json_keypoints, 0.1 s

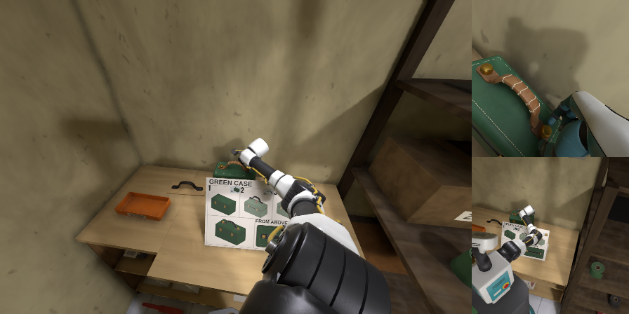R 406 -715 947, 0 0 -100, 64 -77 -1, 14, tips 15 27 124, 15 68 125, 7 43 70, -10 41 62, -21 40 56. Base. Head -54 37. Camera 40 -78 1568, 47 -65 -60, -81 -58 0
{"arm": {"points": [406.0, -716.0, 1066.6, 394.7, -702.3, 946.7, 416.6, -728.6, 946.5], "thumb": [14.5, 26.6, 124.2], "index": [14.7, 68.4, 125.0], "middle": [6.8, 43.3, 69.8], "ring": [-9.9, 40.5, 62.0], "little": [-21.5, 39.7, 55.6]}, "base": [0.0, 0.0, 0.000], "head": [-0.951, 0.641]}

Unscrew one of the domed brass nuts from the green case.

{"arm": {"points": [406.5, -716.3, 1065.7, 402.2, -698.9, 945.8, 410.7, -732.1, 945.6], "thumb": [14.6, 26.5, 124.2], "index": [14.7, 67.1, 125.0], "middle": [6.7, 43.8, 71.2], "ring": [-9.9, 40.5, 64.0], "little": [-21.5, 39.7, 57.6]}}
